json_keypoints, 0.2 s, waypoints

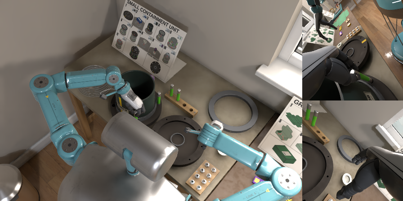R 496 -142 901, -1 1 -100, 100 -9 -1, 90, tips 15 -6 124, 21 99 125, 4 99 125. L 454 211 875, 3 1 -100, -1 100 1, 7, tips 16 -35 124, 21 -57 125, 3 -56 125. Base. Camera -160 -231 2050, 50 29 -82, 50 -86 0
{"right": {"points": [496.9, -143.3, 1021.1, 441.6, -137.5, 901.4, 550.9, -147.4, 900.8], "thumb": [15.0, -5.6, 124.5], "index": [21.0, 98.9, 125.2], "middle": [4.2, 99.3, 125.4]}, "left": {"points": [450.8, 209.5, 994.9, 454.3, 224.0, 875.0, 454.6, 197.3, 874.8], "thumb": [15.5, -35.2, 124.5], "index": [21.1, -57.3, 125.0], "middle": [3.5, -56.5, 125.5]}, "base": [0.0, 0.0, 0.000]}

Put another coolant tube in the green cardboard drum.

{"right": {"points": [497.0, -143.4, 1021.1, 442.0, -137.6, 901.4, 551.1, -147.5, 900.9], "thumb": [15.4, -5.1, 124.1], "index": [21.0, 99.0, 125.1], "middle": [4.2, 99.1, 125.4]}, "left": {"points": [451.2, 209.9, 990.2, 454.9, 221.0, 870.4, 455.1, 201.0, 870.2], "thumb": [14.8, -48.6, 120.3], "index": [20.4, -49.6, 122.2], "middle": [4.2, -49.6, 122.5]}}
